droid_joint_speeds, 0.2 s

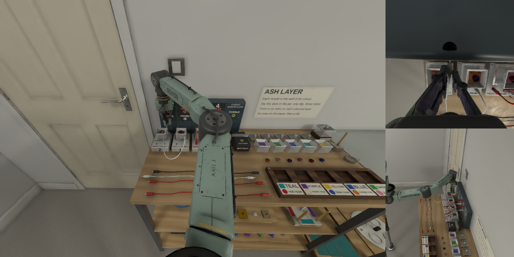R joints 15 103 -87 56 96 -96 41, 880 156 925, 9 0 -100, 3 -100 0, 11. Torso joints 599. Base. Camera 243 2 1344, 81 1 -59, 2 -100 0

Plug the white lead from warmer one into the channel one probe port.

[-0.06, -0.01, -0.01, -0.14, -0.02, -0.01, -0.08, 1.00, 0.000, 0.000, 0.000, 0.00]
